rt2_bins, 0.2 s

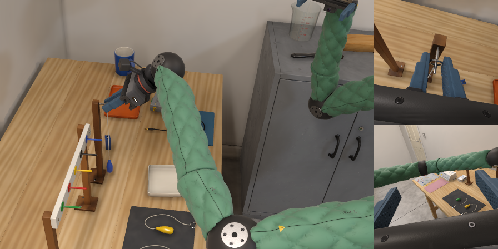R 487 -236 1361, 35 93 -7, 93 -35 -1, 110. L 996 16 1093, 75 14 -64, 18 -98 0, 19. Camera 597 967 1879, 14 -76 -64, -97 -24 7

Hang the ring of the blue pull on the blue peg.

0 128 128 128 128 128 128 0 122 127 130 128 128 128 227
